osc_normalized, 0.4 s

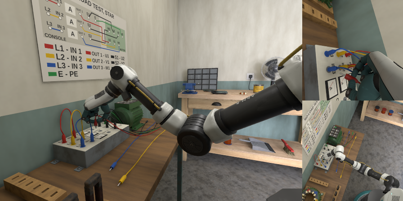R 652 -371 123, 29 -25 -93, 78 62 8, 0, tips 18 36 106, 19 56 108, 6 45 63, -10 43 55, -22 42 50. Base. Camera 291 123 306, 25 -95 -17, -97 -25 -2

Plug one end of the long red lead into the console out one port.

[0.299, -0.288, -0.021, -0.324, -0.232, 0.190, 1.00, -0.006, 0.007, -0.006, 0.001, -0.013, -0.006, 0.000, 0.000, 0.000, 0.000, 0.000, 0.000, 0.000, 0.000, 0.000, 0.000, 0.000, 0.000]
